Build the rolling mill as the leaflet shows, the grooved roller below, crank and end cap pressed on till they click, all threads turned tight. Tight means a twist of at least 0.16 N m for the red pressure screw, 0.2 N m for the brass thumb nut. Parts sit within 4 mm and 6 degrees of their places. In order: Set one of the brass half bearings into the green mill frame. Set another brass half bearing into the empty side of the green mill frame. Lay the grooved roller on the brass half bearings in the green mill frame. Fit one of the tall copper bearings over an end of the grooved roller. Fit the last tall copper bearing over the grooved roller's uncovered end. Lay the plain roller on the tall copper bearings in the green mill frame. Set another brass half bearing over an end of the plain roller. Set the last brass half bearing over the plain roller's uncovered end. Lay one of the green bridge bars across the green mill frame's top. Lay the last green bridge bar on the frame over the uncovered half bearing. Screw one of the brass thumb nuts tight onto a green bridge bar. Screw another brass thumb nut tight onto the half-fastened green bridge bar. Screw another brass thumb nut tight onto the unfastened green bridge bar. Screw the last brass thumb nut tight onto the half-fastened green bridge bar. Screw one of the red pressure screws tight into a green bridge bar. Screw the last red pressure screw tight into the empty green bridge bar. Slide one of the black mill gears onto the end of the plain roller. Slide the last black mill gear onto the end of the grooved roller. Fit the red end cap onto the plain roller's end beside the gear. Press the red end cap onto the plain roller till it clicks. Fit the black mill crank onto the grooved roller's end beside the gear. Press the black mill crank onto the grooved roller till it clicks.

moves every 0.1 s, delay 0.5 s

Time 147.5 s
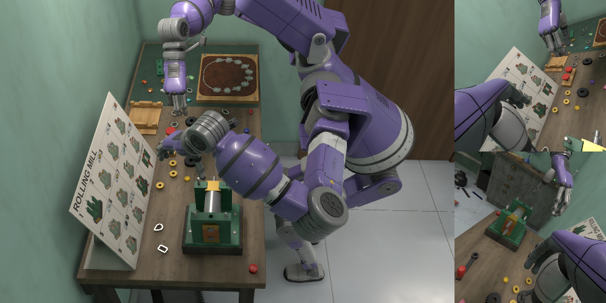C548 R466714491506600498494498400035t514521625i523572625m506571625r490540566e498675582 L472705427500600500575500434096t515512623i521394624m504394625r487393622e547688377

R481523564501522500500e527511528
R480522564501523501500e527509525
R481523562501523501500e524508520
R480522561502523501500e521507516
R481523562502523501500e518507513
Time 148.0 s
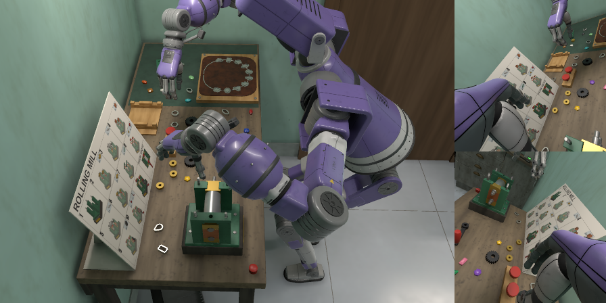C548 R456725523504600497465498407035t514521625i523572625m506571625r490540566e511681602 L472705427500600500575500434096t515512623i521394624m504394625r487393622e547688377

R481524561501522500500
R481524562501522500500
R481525562502522500500
R481526561502520501500
R481527560501519501500e498508499
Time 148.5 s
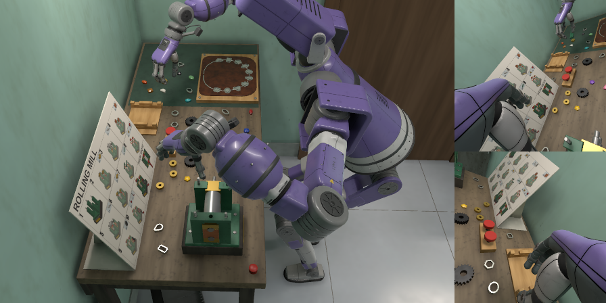C548 R447736553502600496433499426035t514521625i523572625m506571625r490540566e524686614 L472705427500600500575500434096t515512623i521394624m504394625r487393622e547688377

R481528559501517500500e493509495
R483528554502515500500e486510492
R486528542502511500500
R490524528501507501500
R495515514
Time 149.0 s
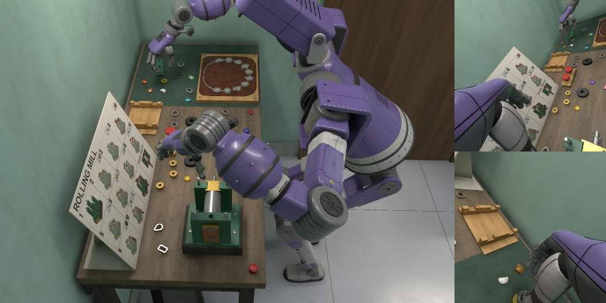C548 R436750589502600498408501461035t514521625i523572625m506571625r490540566e528691618 L472705427500600500575500434096t515512623i521394624m504394625r487393622e547689377

hold
hold
R499499499500501500500
hold
hold
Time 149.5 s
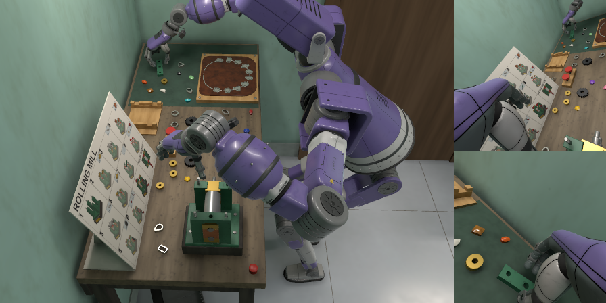C548 R429763613502600499402501483035t514521625i523572625m506571625r490540566e523697614 L472705427500600500575500434096t515512623i521394624m504394625r487393622e547688377

hold
R500502500501500501500
R500505500
R500506500
R500506500
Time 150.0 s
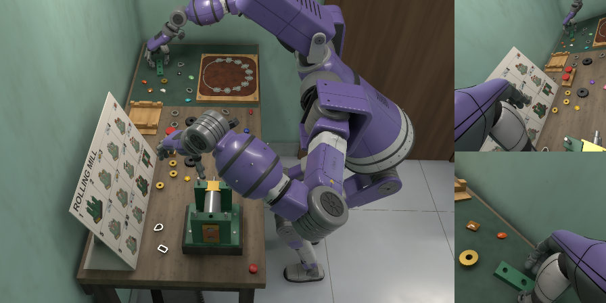C548 R428766615501600499401501485035t514521625i523572625m506571625r490540566e522698614 L472705427500600500575500434096t515512623i521394624m504394625r487393622e547688377

R500506500
R500506500
R500506500
hold
hold
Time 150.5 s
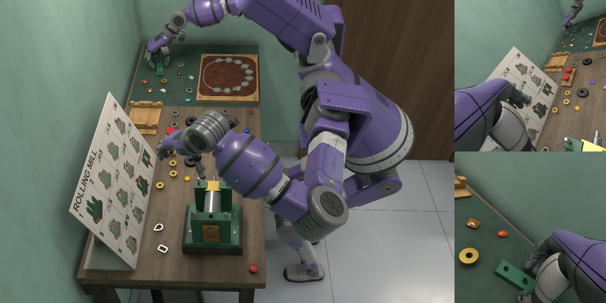C548 R428767615500600500401500485035t514521625i523572625m506571625r490540566e522699614 L472705427500600500575500434096t515512623i521394624m504394625r487393622e547688377

Rt501504500i500497500m500497500
Rt501509500i500491500m500491500
Rt501513500i500488500m500488500
Rt500504499i500498499m500498499
Rt501510497i499497499m500497498r500501498
Rt502520493i499493497m500493496r500500497
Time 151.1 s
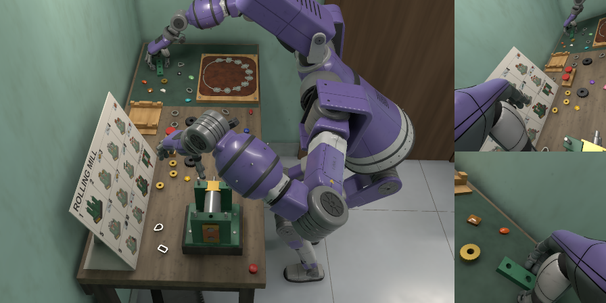C548 R428770615500600500401500485035t514521625i523572625m506571625r490540566e522700613 L472705427500600500575500434096t515512623i521394624m504394625r487393622e547688377

Rt502524491i499489496m499490495r500500497
Rt502522492m499489495r500500497
Rt502523492i498487496m499488495r500500497
Rr500500497
Rr500500497
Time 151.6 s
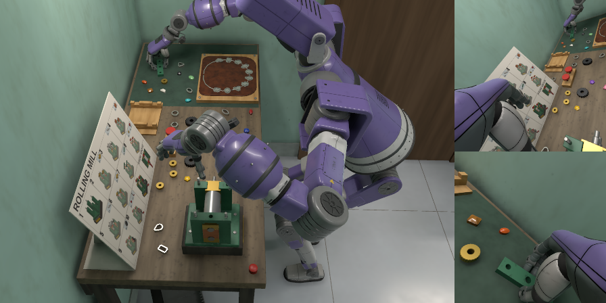C548 R428770615500600500401500485021t515528624i523565625m506565625r490540566e522700613 L472705427500600500575500434096t515512623i521394624m504394625r487393622e547688377

R500498500r500501497
R500489500
R499478500
R499466500r500501498
R500460499
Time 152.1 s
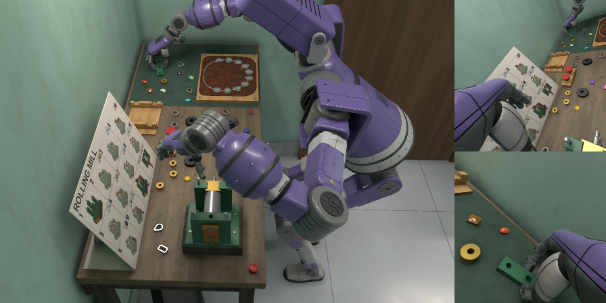C548 R428770615500600500401500485018t515530624i523564625m506564625r490540560e522700613 L472705427500600500575500434096t515512623i521394624m504394625r487393622e547688377

R501463500
R500470500m500489496r500501499e504486502
R500483500e501489500
Re501497500
hold
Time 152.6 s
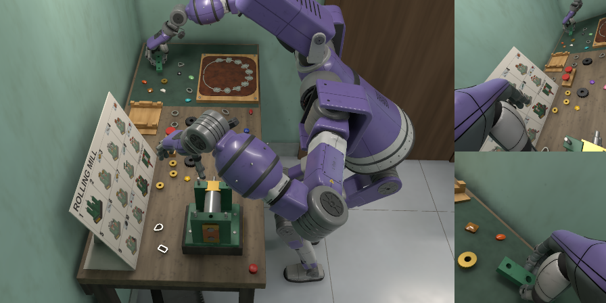C548 R428762615500600500401500485018t515530624i523564625m506564625r490541557e523697614 L472705427500600500575500434096t515512623i521394624m504394625r487393622e547688377

hold
hold
B500503500
B500508500
B500515500
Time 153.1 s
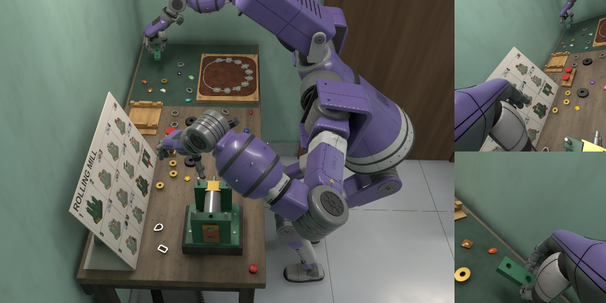C548 R428749615500600500401500485018t515530624i523564625m506564625r490543555e525691615 L472705427500600500575500434096t515512623i521394624m504394625r487393622e547688377

B500520500
B500525500
B500529500
B500533500
B501535501
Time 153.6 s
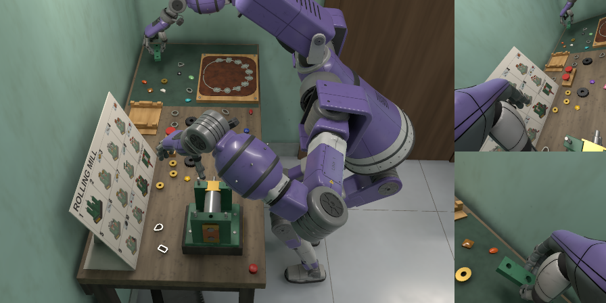C548 R428750614500600500401500485018t515530624i523564625m507564625r490543555e525692614 L472705426500600500575500434096t515512623i521394624m504394625r487393622e547689376

R500499500 B501537501
B500538500
B500538500
B500536500
B500534501
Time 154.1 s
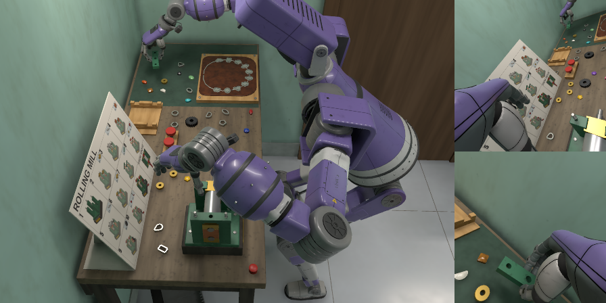C548 R428750600500600500401500485018t515530624i523564625m507564625r490543555e524692601 L472705412500600500575500434096t515512623i521394624m504394625r487393622e547689362

R500500501 B500530500
B501526500
B501520500
B500516500
B500509500
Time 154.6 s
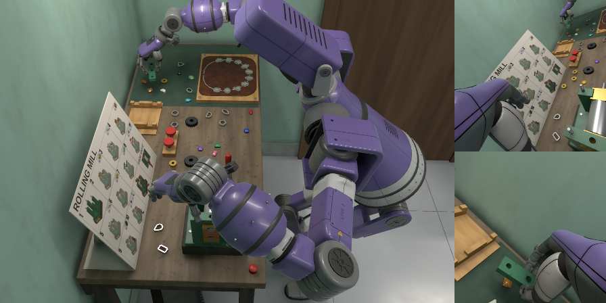C548 R427750580500600500401500485018t515530624i523564625m507564625r490543555e523692582 L471705393500600500575500434096t515512623i521394624m504394625r487393622e546689343

hold
hold
hold
hold
hold
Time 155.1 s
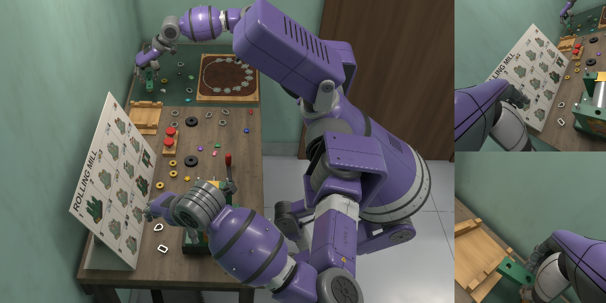C548 R426750568500600500401500485018t515530624i523564625m507564625r490543555e523692569 L471705381500600500575500434096t515512623i521394624m504394625r487393622e546689330

hold
hold
R506496487500498500500
R512491471500495500500
R519486456500491500500
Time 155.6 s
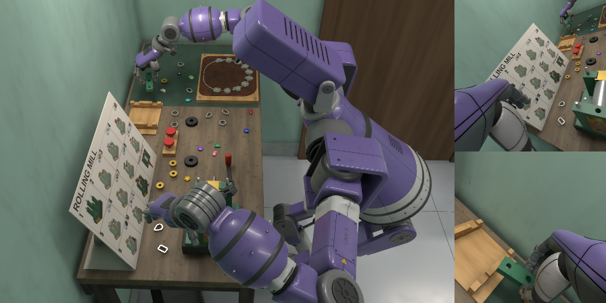C548 R426750567500600500401500485018t515530624i523564625m507564625r490543555e523692568 L471705380500600500575500434096t515512623i521394624m504394625r487393622e545689330

R524484448500489500500
R527482442500486500500e514490508
R529482440500484500500
R529482439499482499500
R529482439499481499500
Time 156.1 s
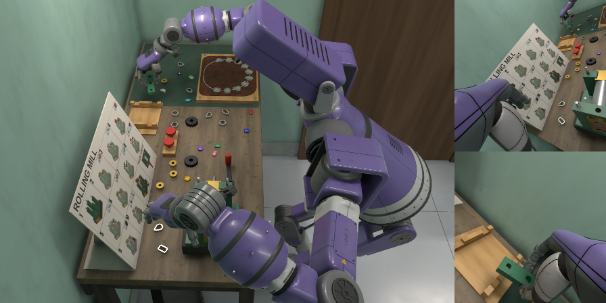C548 R429748560500600500402500480018t515530624i523564625m507564625r490543555e525691570 L471705379500600500575500434096t515512623i521394624m504394625r487393622e545689330

R528482438499479499500
R528483439500479499500e491490494
R528483439500479499500e487489492
R529482437500478500500e483489489
R529483437499478500500e480488486
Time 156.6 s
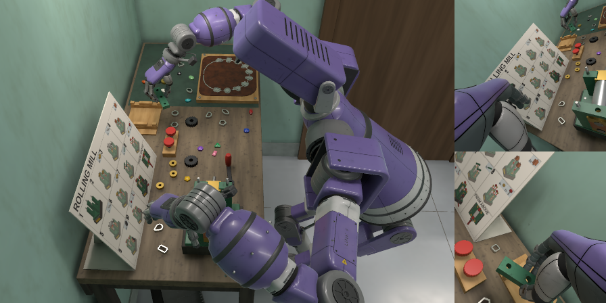C548 R443739529500600500411500454018t515530624i523564625m507564625r490543555e531687573 L471705379500600500575500434096t515512623i521394624m504394625r487393622e545689330

R528484439499478499500
R528484439499479499500
R529484438500479500500
R528486439500480500500e470487470
R529486438499481499500e470484465
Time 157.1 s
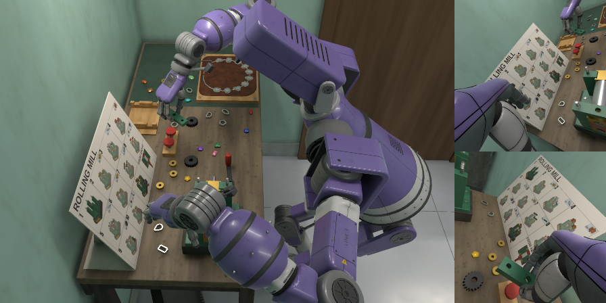C548 R457731500500600501431500427018t515530624i523564625m507564625r490543555e526683569 L471705379500600500575500434096t515512623i521394624m504394625r487393622e545689330

R529486437499482500500e470484460
R529488438500484500500e471487456
R528491440500486500500e474487453
R525494446499488500500e479490456
R519499458499491500500e485494465
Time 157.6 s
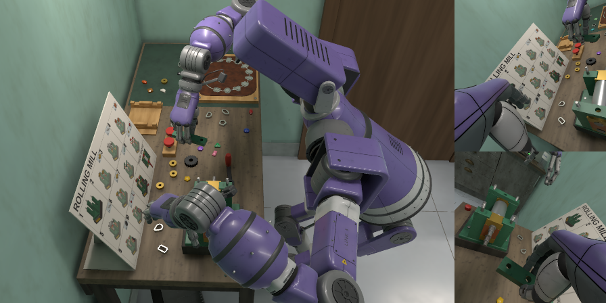C548 R473723465500600501466501406018t515530624i523564625m507564625r490543555e512677557 L471705379500600500575500434096t515512623i521394624m504394625r487393622e545689330

R514505472499494499500
R507505486
hold
hold
hold
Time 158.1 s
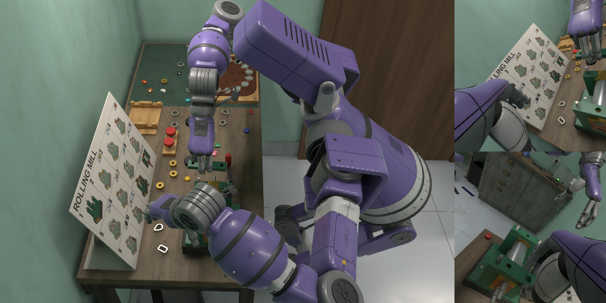C548 R487718435500600501492501400018t515530624i523564625m507564625r490543555e498669535 L471705379500600500575500434096t515512623i521394624m504394625r487393622e545689330

R499500501500500501500
R500501501500500502500
R500503502499500503500
R501504502499500503500
R500506501
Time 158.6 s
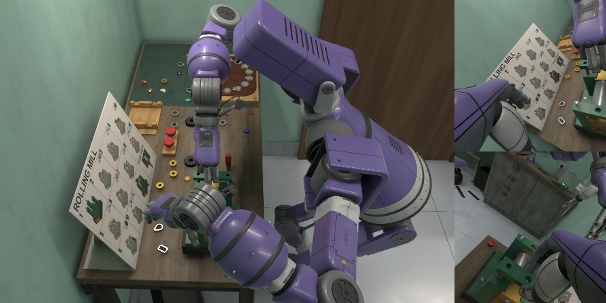C548 R489720430501600500495500400018t515530624i523564625m507564625r490543555e495669528 L471705379500600500575500434096t515512623i521394624m504394625r487393622e545689330

R500506500
R500506500
R500505500
R500505500
R500506500
